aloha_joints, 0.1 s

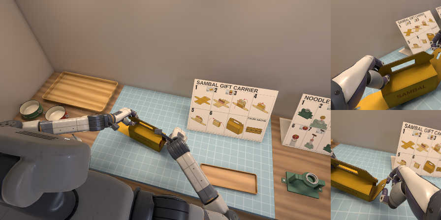R joints 6 38 -27 125 15 -71 72, 484 -178 926, 15 39 -91, 93 -36 0, 8, tips 17 30 105, 18 60 106, 6 45 63, -10 43 56, -22 42 51. L joints 56 39 -86 103 18 -30 78, 554 11 928, 12 -47 -87, -90 32 -30, 0, tips 18 -46 121, 24 -58 125, 5 -59 124, -12 -60 121, -27 -62 108. Torso joints 782. Base. Camera -23 -234 1836, 60 9 -80, 15 -99 0
[0.980, 0.688, -1.498, 1.794, 0.308, -0.515, 1.368, 0.00, 0.018, -0.046, 0.121, 0.024, -0.058, 0.125, 0.005, -0.059, 0.124, -0.012, -0.060, 0.121, -0.027, -0.062, 0.108, 0.106, 0.671, -0.463, 2.185, 0.254, -1.244, 1.263, 0.08, 0.017, 0.030, 0.105, 0.018, 0.060, 0.106, 0.006, 0.045, 0.063, -0.010, 0.043, 0.056, -0.022, 0.042, 0.051, 0.782, 0.000, 0.000, 0.000]

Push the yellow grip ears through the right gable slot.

[0.976, 0.679, -1.504, 1.777, 0.315, -0.510, 1.366, 0.00, 0.020, -0.071, 0.107, 0.020, -0.039, 0.117, 0.005, -0.049, 0.120, -0.012, -0.056, 0.120, -0.027, -0.062, 0.109, 0.111, 0.670, -0.463, 2.178, 0.259, -1.244, 1.260, 0.04, 0.018, 0.033, 0.105, 0.019, 0.057, 0.106, 0.006, 0.045, 0.063, -0.010, 0.043, 0.056, -0.021, 0.042, 0.051, 0.782, 0.000, 0.000, 0.000]
